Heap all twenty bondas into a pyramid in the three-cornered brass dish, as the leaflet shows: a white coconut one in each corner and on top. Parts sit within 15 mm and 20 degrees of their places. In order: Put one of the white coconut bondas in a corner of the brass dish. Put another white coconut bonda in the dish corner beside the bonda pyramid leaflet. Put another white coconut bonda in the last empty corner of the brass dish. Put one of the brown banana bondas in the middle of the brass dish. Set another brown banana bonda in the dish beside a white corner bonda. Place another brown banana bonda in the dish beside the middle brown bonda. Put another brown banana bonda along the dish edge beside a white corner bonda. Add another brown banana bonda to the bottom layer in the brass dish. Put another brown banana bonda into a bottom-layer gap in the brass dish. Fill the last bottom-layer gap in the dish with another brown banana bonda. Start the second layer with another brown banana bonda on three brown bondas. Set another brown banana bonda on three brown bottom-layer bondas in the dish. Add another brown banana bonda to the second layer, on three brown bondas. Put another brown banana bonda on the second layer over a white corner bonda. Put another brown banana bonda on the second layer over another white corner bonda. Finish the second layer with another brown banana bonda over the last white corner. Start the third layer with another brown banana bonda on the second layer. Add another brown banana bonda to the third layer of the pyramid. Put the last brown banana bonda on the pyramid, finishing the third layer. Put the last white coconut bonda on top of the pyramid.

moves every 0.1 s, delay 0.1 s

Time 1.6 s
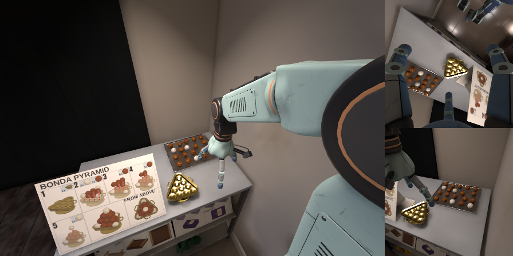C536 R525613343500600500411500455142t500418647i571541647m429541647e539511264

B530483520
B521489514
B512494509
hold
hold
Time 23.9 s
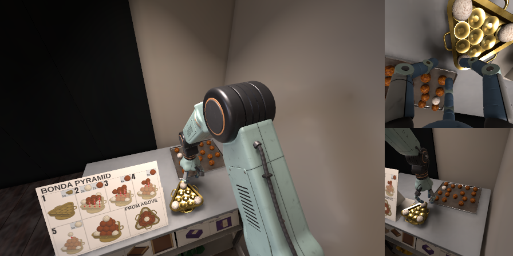C536 R497659369500600499400500496047t500469646i527516646m473516646e521533311

R483512543501505501500
R485515538501503501500
R490516526
R495515514
R498508506
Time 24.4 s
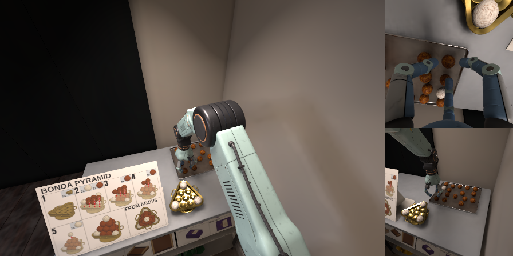C536 R489666388500600499400500502047t500469646i527516646m473516646e516550325

hold
R500500500
hold
R500502499t500504500i496497500m504498500
R501510499
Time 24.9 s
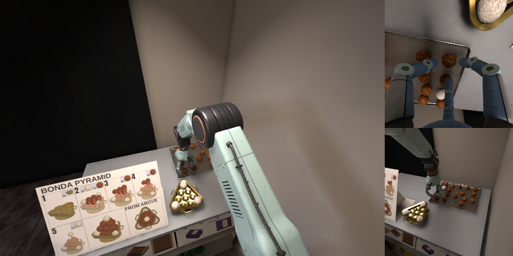C536 R489668390500600500400500502047t500469646i527516646m473516646e515552326

R501519499t500504500m504498500
R501519500t500504500i496498500m504498500
R500513500t500504500i496498500m504498500
Rt500504500i496498500m504498500
Rt500504500i496498500m504498500
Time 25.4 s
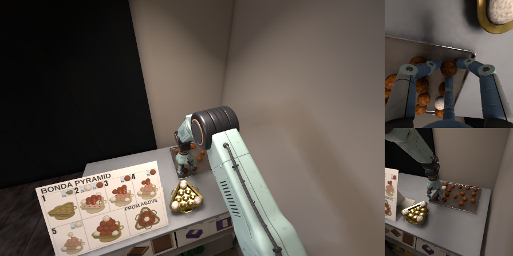C536 R489675389500600500400500502033t500475646i521512647m479512646e514556329

R500500500t500501500i499499500m501499500
Rt500503499i495497498m505497498
R500501500t500504498i493496497m507496497
R500500500t500506498i492495497m508495497
R500495500
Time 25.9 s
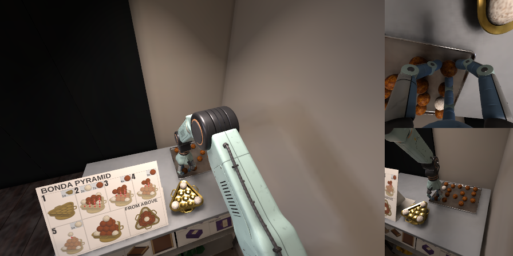C536 R489675389500600500400500502030t500477646i520511646m480512646e514556329

R501489499i493496497
R504482494
R509477488
R514476476
R516480465
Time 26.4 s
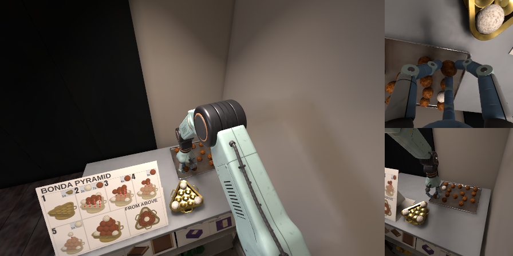C536 R493666383500600501400500502029t500477646i519511646m481511646e517546322

R513486458499499500500
R509491454
R503495453500499499500
R497498454500499499500
R492502459499499500500
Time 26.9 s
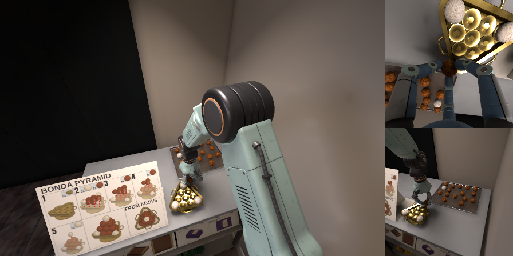C536 R496661358500600501400500500028t500477646i519511646m481511646e520531308

R490506466
R490511476
R492514485
R496514493
R499511498
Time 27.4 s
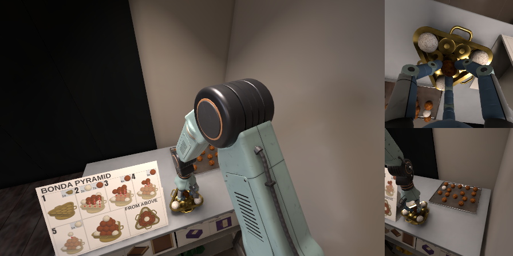C536 R492666347500600500400500500028t500477646i518511646m481511646e517531306

R500506500
Ri495496498m506496497
hold
hold
R499501500t500503499i497498499m503498499
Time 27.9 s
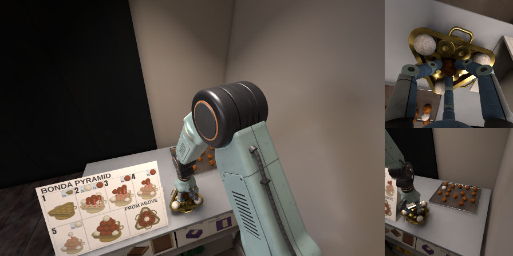C536 R492668347500600500400500500028t500477646i519510646m482511646e515532307

R499502499t500501500i500501500m500500501
Rt500498500i502501500m498501500
R500499500t500496500i504502500m496502500
R500491500t500491500i507504500m492505500
R500483502t500493500i507504500m493504500
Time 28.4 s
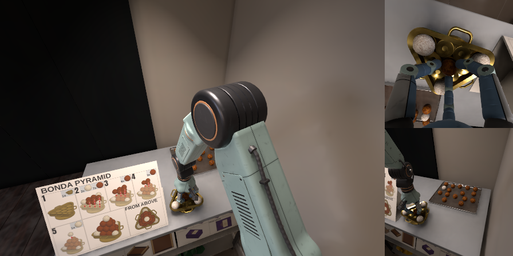C536 R491668346500600500400500500034t500474647i521512646m479512646e515532307

R502480509500499500500t500496500
R504482518500498500500
R507487533500497500500
R510493545500495500500
R512499549500494500500
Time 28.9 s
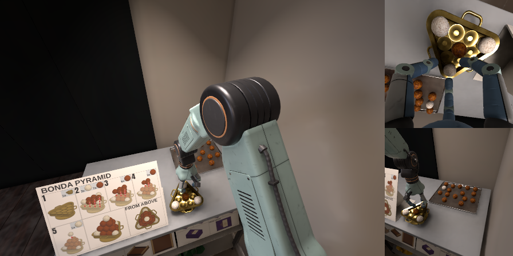C536 R494659357500600500400500496047t500468647i527515646m473516647e519530306

R512502551500493500500
R512505551501493500500
R511508549501493500500
R510511544501495500500
R508513538501497499500
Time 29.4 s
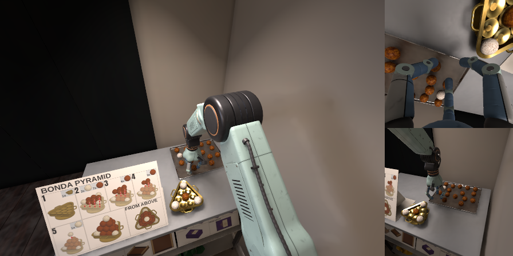C536 R501662387499600500402499482047t500468647i528515646m473516647e522545323

R506514526
R503514514
R501509506
hold
hold
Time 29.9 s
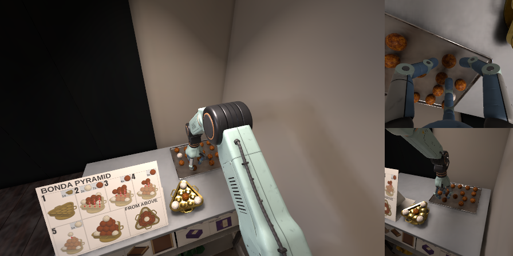C536 R503668395500600500402500481047t500468647i528515646m473516647e522552329

hold
R500510500t500505500i496498500m504498500
R501520500
R501519499t500505500m504498500
R500511500t500505500i496498500m504497500
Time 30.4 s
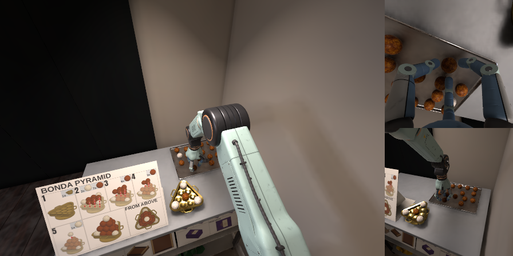C536 R503674395500600500402500481039t500473647i524514646m476514647e521555331

R500506500t500505500i496498500m504497500
Rt500505500i496498500m504497500
R500500500t500501500i500501500m502499500
Rt500503498i496498498m504498498
Rt500505498i493496497m507496497
R500499500t500504498i495497498m505497498
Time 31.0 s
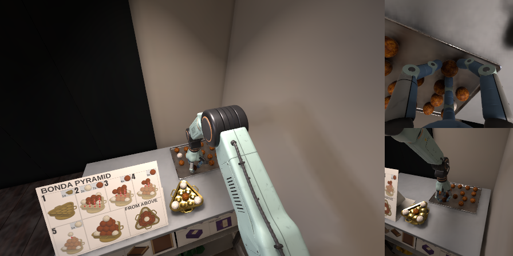C536 R503675395500600500402500481032t500477646i522513646m479512647e521556331

R500494500t500503499
R500489498
R497482491
R493477483499502500500
R488475472500506500500
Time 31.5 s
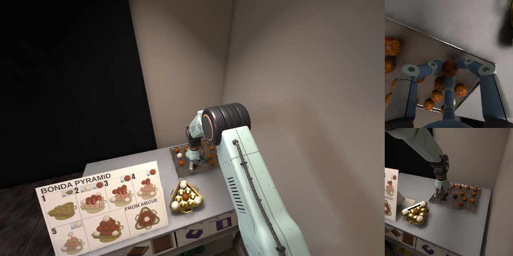C536 R503671393500600500402500481031t500478646i521512646m480512646e521552329

R484478462500509500500
R482480457500511500500
R482484457499513500500t500503499
R482489456499513500500t500504498i495497498m505497497
R482494456499512500500i494497498m506497497
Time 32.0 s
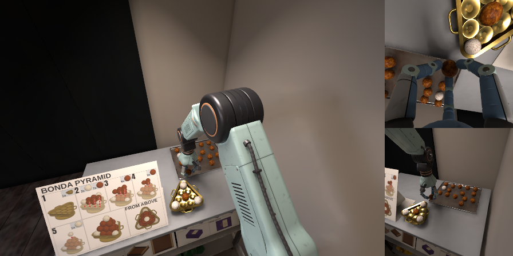C536 R494659373500600501400500499031t500478646i521512646m480512646e519537315

R484502461499510500500
R487510467499507501500t500504499
R492517480500503501500t500503499i495497498m504497498
R495521490500501500500i496498499m503498499
R498518496t500502499i497498499
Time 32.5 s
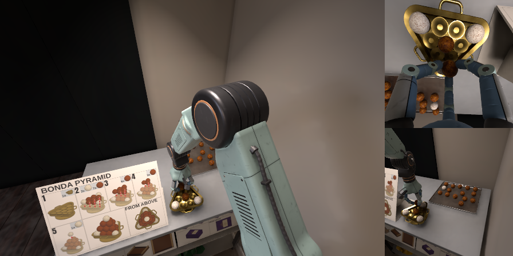C536 R486662354500600501401500515030t500478646i521512646m480511646e515532307

R500512499
R500506500
hold
hold
hold
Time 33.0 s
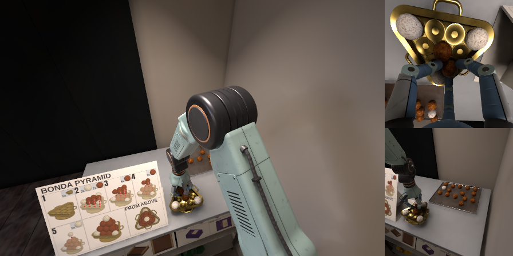C536 R486668353500600500401500515030t500478646i521512646m480511646e513535310

R501501501t500501500i498499500m502499500
R501502501t500501500i499500500m501500500
Rt500498500i502501500m498501500
R500499500t500496500i503502500m495502500
R500491500t500492500i506504500m493503500
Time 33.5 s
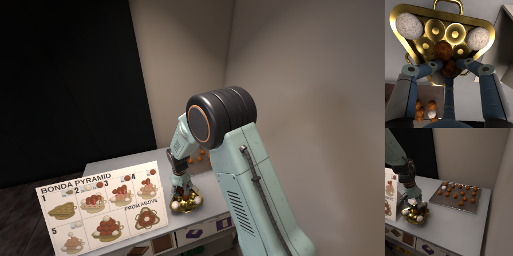C536 R486668353500600500401500515032t500477646i522512647m480513646e513536310

R500483502i504503500m493503500
R500480510m496502500
R499482521t500498500i501501500
R498488535
R497494546
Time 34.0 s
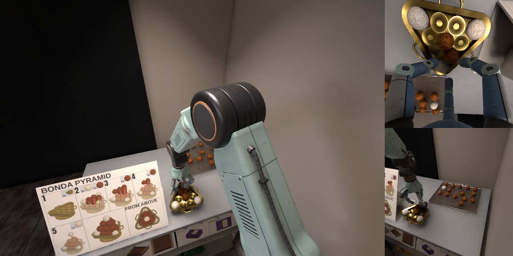C536 R486660360500600500401500515046t500469646i527515646m473516646e515534310

R497499552500499500500
R497503553
R497506553
R496508552501499500500
R497512546
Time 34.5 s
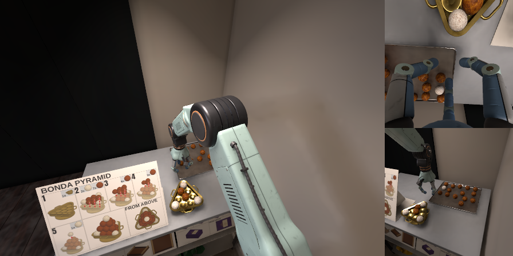C536 R484660386500600499401500514046t500469646i527516647m473516646e514547322

R497514541
R498515529
R499515516
R499509506
hold
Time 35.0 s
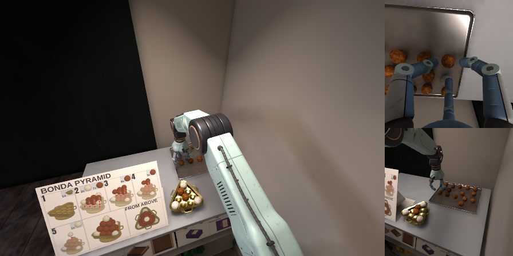C536 R483667404500600500401500513047t500469646i527516647m473516646e512564333

hold
hold
R501511500t500504500i496498500m503498500
R502520499
R501519499i496498500
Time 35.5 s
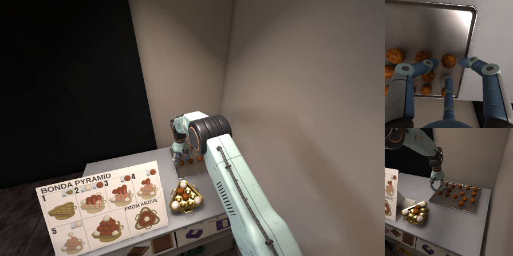C536 R483671404500600500401500513044t500471646i526515647m474515646e512567334

R500512500t500504500i496498500m503498500
R500506500i496498500m503498500
Rt500504500i496498500m503498500
Rt500504500i496497500m503498500
R500500500i496497500m503498500
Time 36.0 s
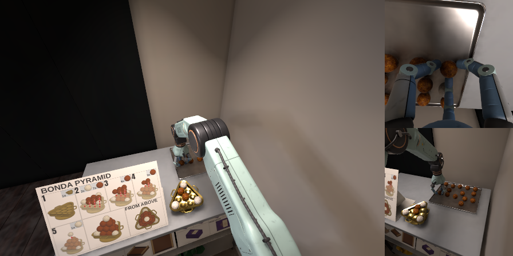C536 R484675404500600500401500513032t500476646i520512647m478512646e512569335

Rt500501500i497498499m502499500
R500499500t500504498i493496496m506497497
R500494500
R500488498t500506498i492496497m508496497
R501482486m507496498
R502478473
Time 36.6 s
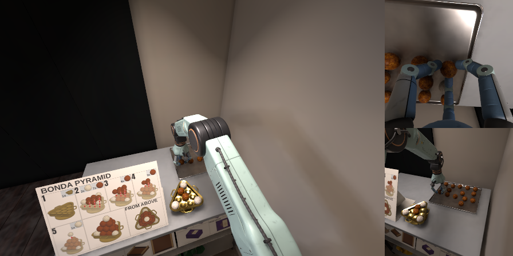C536 R484673404500600500401500513030t500477646i519511646m479512646e512567334

R503477461i493496497
R504480452
R505483449499500500500
R505486447
R505488447
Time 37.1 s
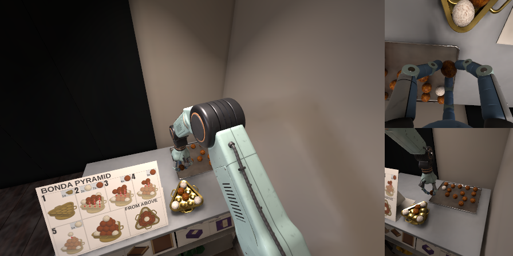C536 R486661379500600501401500513029t500478646i518511646m480511646e515541317

R505490447
R505493446
R505497447
R504503451
R503509457i495497498m505497498
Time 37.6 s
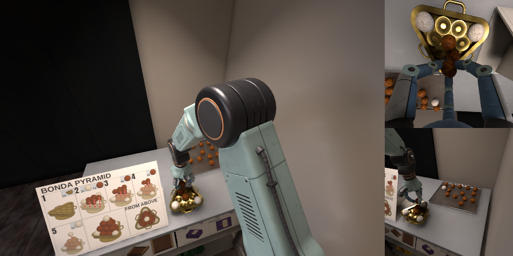C536 R488657353500600501401500514028t500478646i518511646m480511646e517529304

R502516470m506497498
R502520483m505497498
R501519492t500503499i496497499
R500514498i496498499m504497499
R500507500
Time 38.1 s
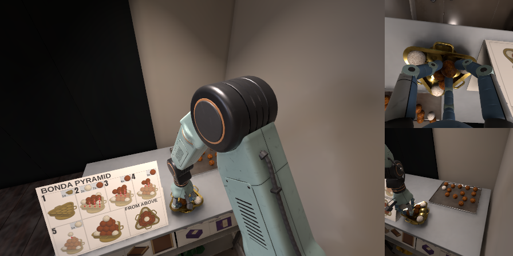C536 R489667338500600500401500514029t500478646i519511646m480511646e514530302

R500502500
hold
hold
R500501500t500503499i497498499m503498499
R500502500t500501500i499499500m501499500
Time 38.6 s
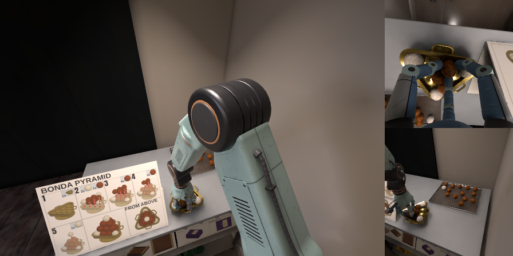C536 R489668338500600500401500514029t500478646i519511647m480511647e514530303

Rt500499500i501501500m499501500
R500499500t500497500i503502500m497502500
R500491500t500495500i504503500m495502500
R501483501t500492500i508505500m493504500
R506481509t500494500i506503500m495503500
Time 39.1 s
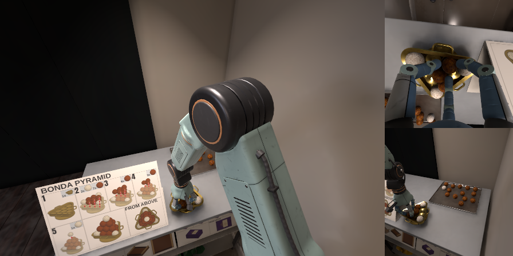C536 R489664338500600500401500514039t500472647i523514647m475514647e516528301

R512483519500499500500
R519488532500498500500
R525493541500496500500
R528498546500495500500
R529500547500495500500
